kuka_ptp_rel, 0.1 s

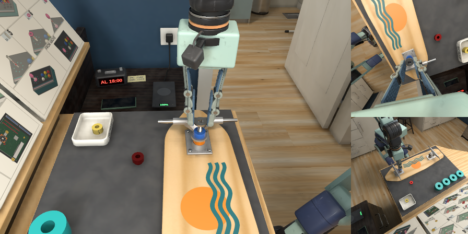R joints 81 29 63 104 -29 65 -74, 415 -239 117, 0 0 -100, 92 -40 0, 26. Torso joints 274. Base. Camera 603 149 466, -25 -73 -64, -95 32 0

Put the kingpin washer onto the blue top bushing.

PTP_REL {A1 -0.12, A2 0.13, A3 -0.16, A4 0.13, A5 -0.14, A6 -0.23, A7 0.11}
GRIP(22.2)
